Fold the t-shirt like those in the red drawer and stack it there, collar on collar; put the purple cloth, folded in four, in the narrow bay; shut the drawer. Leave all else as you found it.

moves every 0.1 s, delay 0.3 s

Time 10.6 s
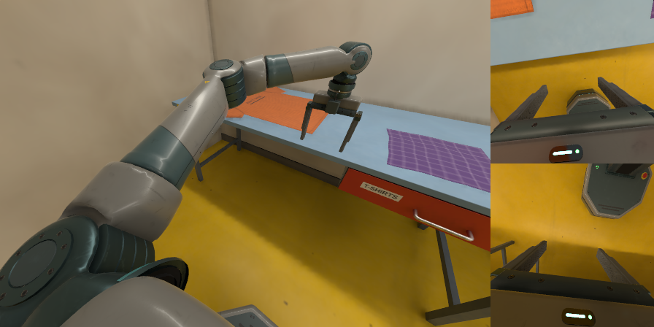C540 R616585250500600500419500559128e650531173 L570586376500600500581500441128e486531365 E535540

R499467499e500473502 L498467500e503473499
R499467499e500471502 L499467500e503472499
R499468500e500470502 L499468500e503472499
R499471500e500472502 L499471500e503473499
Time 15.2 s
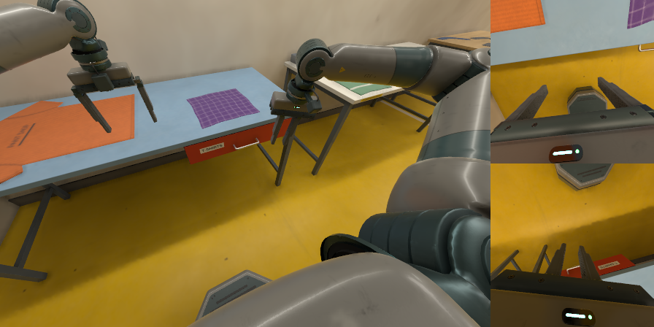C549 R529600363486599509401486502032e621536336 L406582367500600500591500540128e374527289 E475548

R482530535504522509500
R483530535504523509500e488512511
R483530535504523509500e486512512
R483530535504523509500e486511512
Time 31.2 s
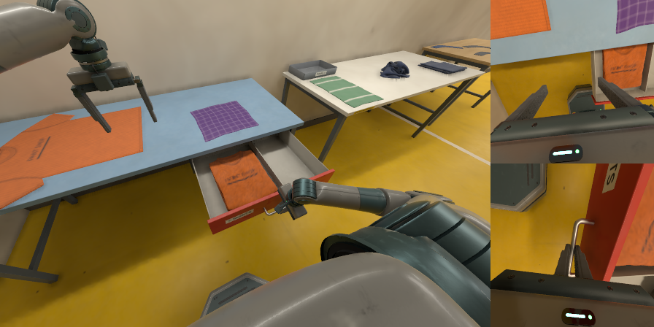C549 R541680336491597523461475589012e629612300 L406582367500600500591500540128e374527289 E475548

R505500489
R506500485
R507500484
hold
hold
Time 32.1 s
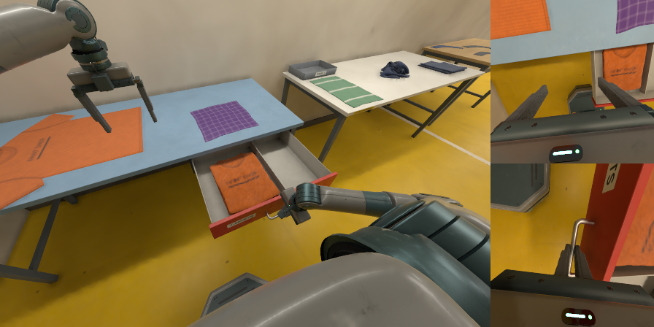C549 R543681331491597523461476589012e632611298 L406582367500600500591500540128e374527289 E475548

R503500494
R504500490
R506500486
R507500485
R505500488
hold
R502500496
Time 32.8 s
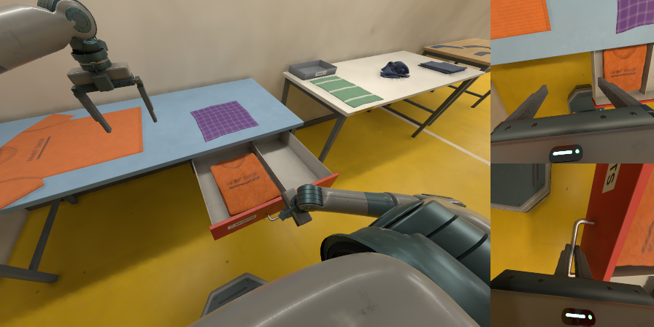C549 R544681329491597523461476589012e633610296 L406582367500600500591500540128e374528289 E475548

hold
hold
hold
R502500494
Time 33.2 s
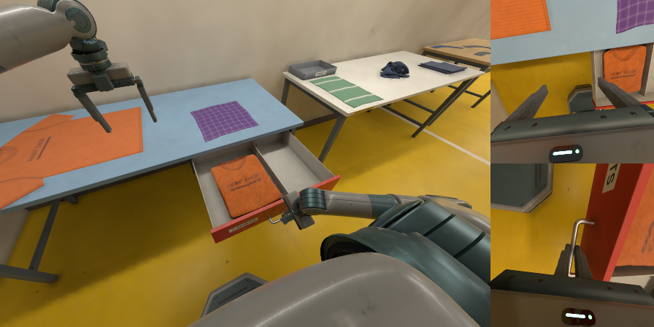C549 R545681327491597523461476589012e634609295 L406582367500600500591500540128e374527289 E475548

R504500490
R506500486
R507500485
R505500488
hold
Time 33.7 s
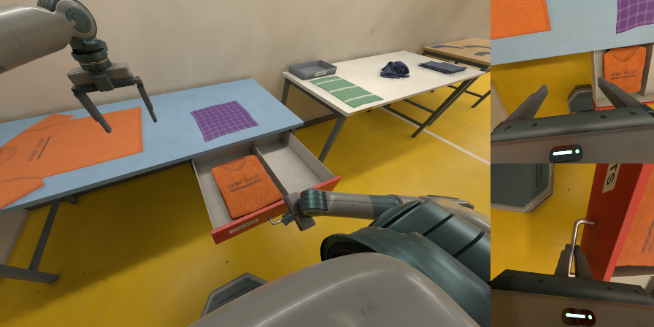C549 R545681325491597523461476589012e635609295 L406583367500600500591500540128e374528289 E475548

hold
R501500498
hold
hold
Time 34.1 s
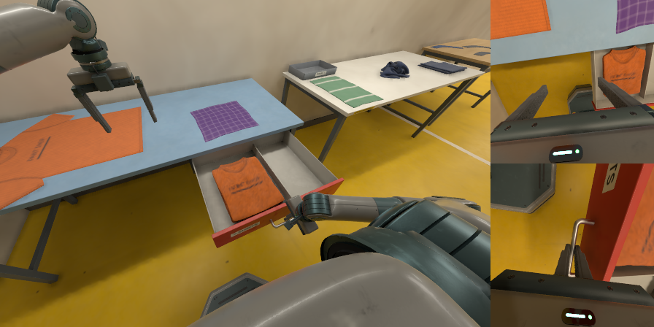C549 R547681322491597523461476589012e636607293 L406582367500600500591500540128e374528289 E475548

R501500498499500500518
hold
hold
R499499500
R499497500
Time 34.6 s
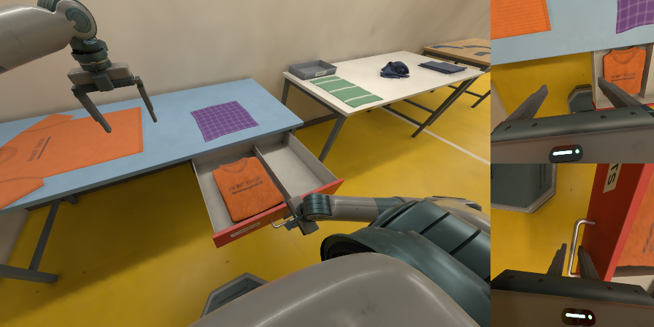C549 R547681322491597522461476589030e636607293 L406582367500600500591500540128e374528289 E475548

R500495499
R500495499
hold
hold
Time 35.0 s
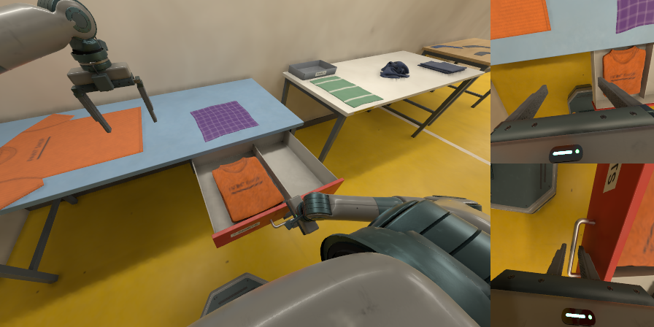C549 R547681322491597522461477589030e636607293 L406582367500600500591500540128e374528289 E475548

hold
R506496501497500499500
R514492504493500497500
R524482508489500495500
R531472510486499493500
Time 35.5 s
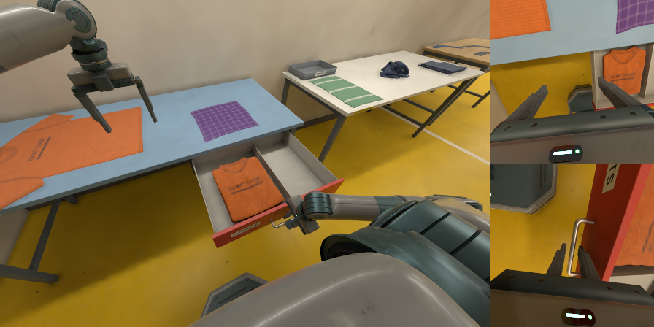C549 R547680322491597522461477589030e637606294 L406582367500600500591500540128e374528289 E475548

R532459510486498493500
R530451510487496494500
R525445511491491496500
R520443514495485497500
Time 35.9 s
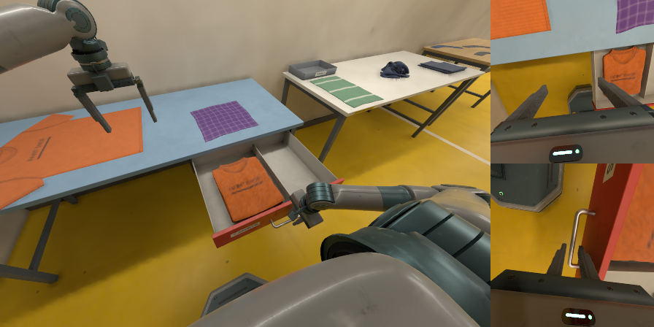C549 R553676324495599513460486591030e639598299 L406582367500600500591500540128e374528289 E475548

R514443516498481499500
R508445517499478499500
R502449516500477500500
R498454514500477500500
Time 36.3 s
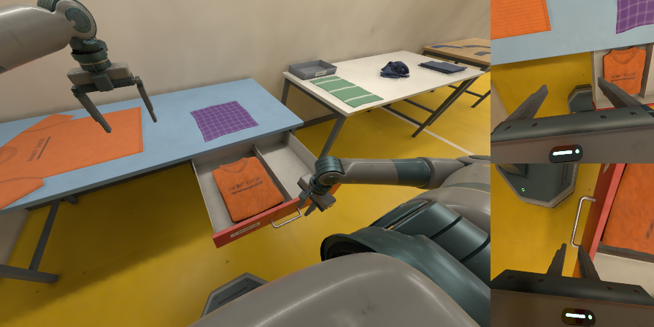C549 R561661327499600501453499588030e643578306 L406582367500600500591500540128e373528289 E475548

R496457513500476500500
R495459512500476500500
R494460511500476500500
R493461511500476500500
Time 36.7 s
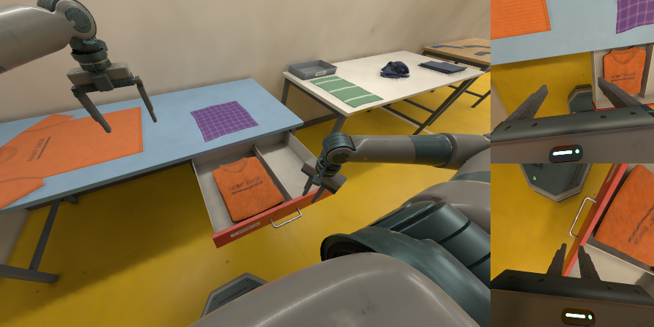C549 R563645333500600501434499575030e644565309 L406582367500600500591500540128e373528289 E475548

R493463510500476500500
R492464510500476500500
R492465510500476499500
R491466510500476499500e482521522
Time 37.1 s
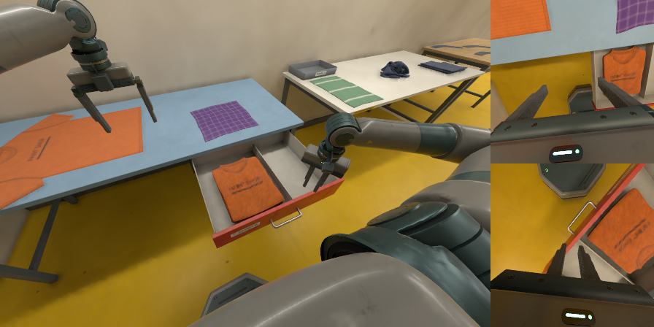C549 R562632337499600501417499555030e643565311 L406582367500600500591500540128e373528289 E475548

R490468510500476499500e481514524
R489470509500477500500e482506523
R488471509500477500500e481503524
R487473509500476500500e481501524
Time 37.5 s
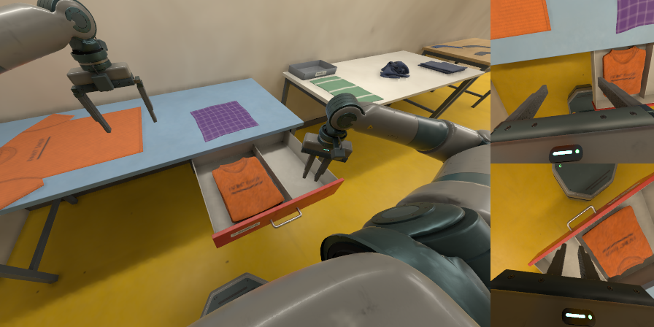C549 R559622340499600500405499532030e639571315 L406582367500600500591500540128e373528289 E475548

R486476509500476500500e480499524
R485479508500476500500e481497523
R484481507500476500500e480496523
R482484506500477500500e481495522
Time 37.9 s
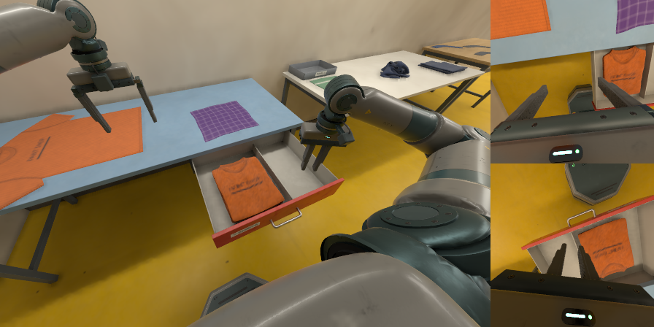C549 R556613344499600500400499508030e634572322 L406582367500600500591500540128e373527289 E475548

R482487506501478500500e482494520
R482490505501480500500e484493518
R485494503500483500500e485494515
R488496502500487500500e490495511
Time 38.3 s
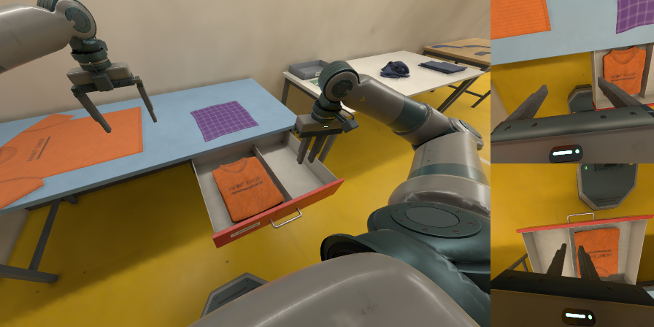C549 R551607346499600500402499482030e628571329 L406582367500600500591500540128e373527289 E475548

hold
hold
hold
hold
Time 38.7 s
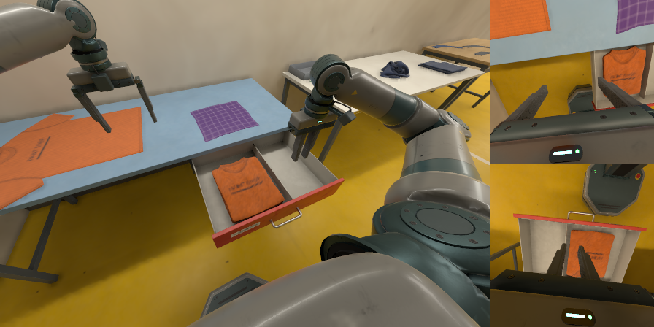C549 R547605348499600500407499463030e624569334 L406582367500600500591500540128e374527289 E475548

hold
B500502500
B502508500
B504517500
B506527500
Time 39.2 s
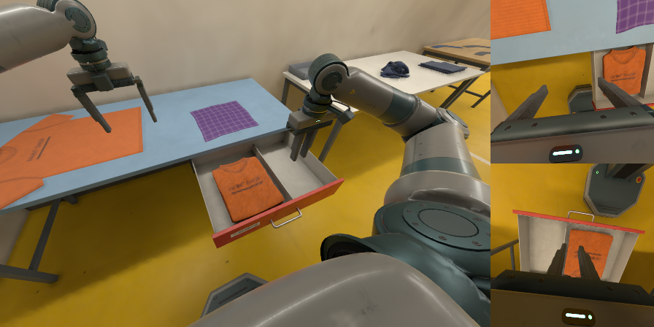C549 R546605348499600500408499460030e624568334 L406582367500600500591500540128e373527289 E475548

B508536500
B511544500
B512551500
B513558500
